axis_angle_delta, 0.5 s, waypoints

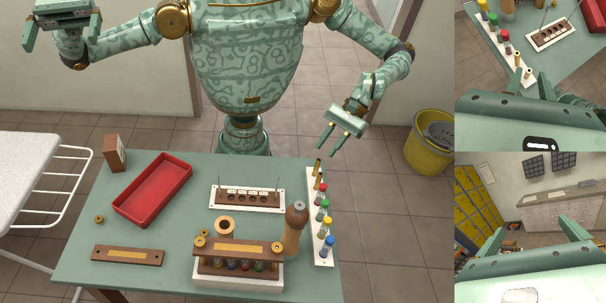R 414 -445 510, 99 -1 -13, -1 -100 -2, 110. L 456 149 123, 36 -61 -71, -86 -51 0, 33. Base. Camera 1015 -212 808, -66 9 -75, 16 99 -3

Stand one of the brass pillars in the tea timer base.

right position: 0.0 0.0 0.0
left position: 1.5 -2.4 -5.2; rotation: -0.93 -0.36 -0.05 0.5
base: 0.0 0.0 0.0
